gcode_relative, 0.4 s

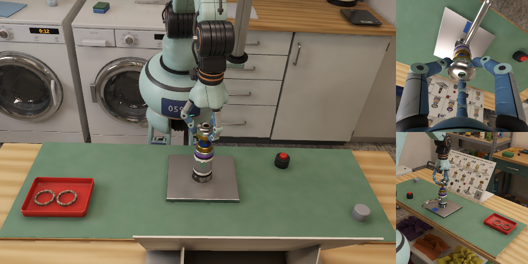R 434 64 192, -1 -1 -100, 9 100 -1, 45, tips 0 -30 146, 26 15 146, -27 16 146. Base. Camera 1176 -7 764, -79 5 -62, 3 100 5

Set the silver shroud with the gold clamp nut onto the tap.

G91 G1 X-0.7 Y-0.2 Z-25.2 A0.0 B0.0 C0.0 S30.8
